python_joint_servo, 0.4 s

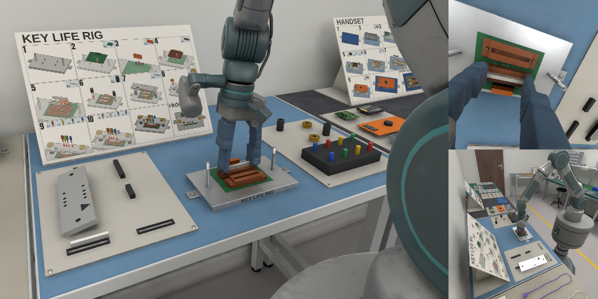R joints -9 39 110 13 34 -22, 525 112 38, -5 12 -99, -35 93 13, 57. Torso joints 172. Base. Camera -105 198 396, 88 -11 -45, -12 -99 2
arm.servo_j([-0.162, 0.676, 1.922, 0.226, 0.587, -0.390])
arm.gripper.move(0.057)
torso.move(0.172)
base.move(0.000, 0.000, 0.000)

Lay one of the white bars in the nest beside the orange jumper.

arm.servo_j([-0.159, 0.679, 1.918, 0.235, 0.593, -0.400])
arm.gripper.move(0.072)
